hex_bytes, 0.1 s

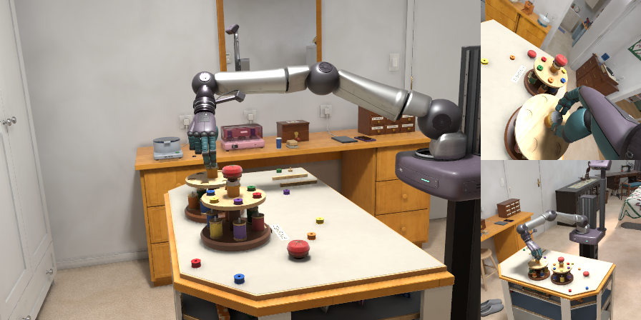R -94 269 1156, 1 100 -4, -3 -4 -100, 24, tips 15 27 125, 23 66 125, 6 66 124, -10 40 65, -21 39 59. Base. Camera 432, -1 23 97, 100 5 0

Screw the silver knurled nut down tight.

8057FE7FB7FF7F09DFE998008008008008008008007F28028008007EA8028007EE800800800
